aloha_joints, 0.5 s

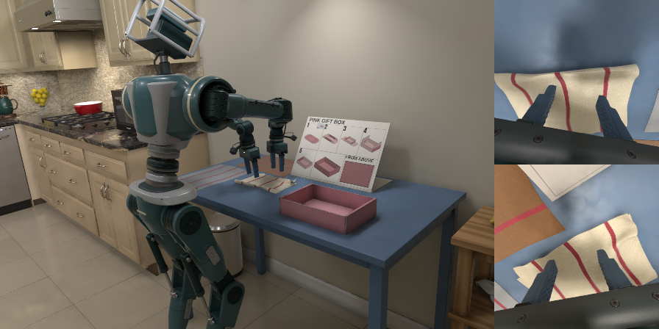R joints 78 6 -103 54 90 -73 -115, 546 -36 862, -3 0 -100, -27 -96 1, 60. L joints 80 14 -108 95 72 -69 71, 418 -1 862, 11 -4 -99, 28 96 -1, 60. Torso joints 454. Base. Camera -717 -1188 1374, 65 70 -28, 72 -69 -7
[1.399, 0.246, -1.882, 1.662, 1.250, -1.196, 1.237, 0.55, 1.370, 0.102, -1.791, 0.949, 1.567, -1.281, -2.003, 0.54, 0.454, 0.000, 0.000, 0.000]

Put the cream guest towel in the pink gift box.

[1.363, 0.159, -1.854, 1.632, 1.181, -1.280, 1.624, 0.55, 1.373, 0.053, -1.807, 0.927, 1.582, -1.287, -2.299, 0.54, 0.454, 0.000, 0.000, 0.000]
